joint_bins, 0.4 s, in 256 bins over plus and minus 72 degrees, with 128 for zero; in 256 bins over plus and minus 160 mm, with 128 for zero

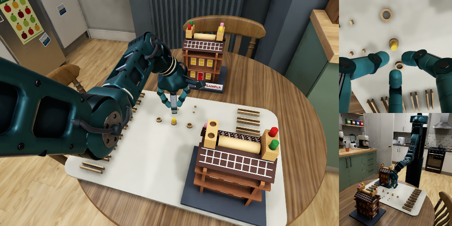R joints 4 25 66 -31 -65 -128, 561 -87 113, -1 -1 -100, -65 76 0, 20, tips 0 -19 153, 16 9 152, -16 9 153. Torso joints 782. Base. Camera 100 -176 588, 66 15 -74, 17 -98 -5

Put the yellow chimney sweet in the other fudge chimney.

128 131 112 126 141 132 35 128 128 128 128 128 128 128 128 128 128 128 128 128
